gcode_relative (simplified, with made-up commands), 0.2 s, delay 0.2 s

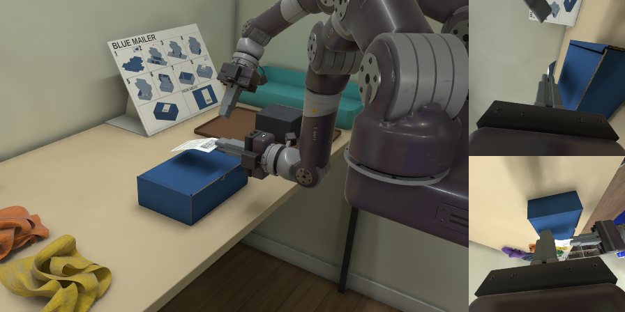R 591 -154 159, -2 59 -81, -100 -5 -1, 0. L 513 -43 131, 100 6 -2, -2 0 -100, 0. Base. Camera -90 764 586, 52 -74 -43, -81 -59 4

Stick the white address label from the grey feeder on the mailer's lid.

T1 G91 G1 X0.3 Y0.7 Z0.6
T2 G91 G1 X0.0 Y0.5 Z0.0 A0.0 B0.0 C0.0 S0.0
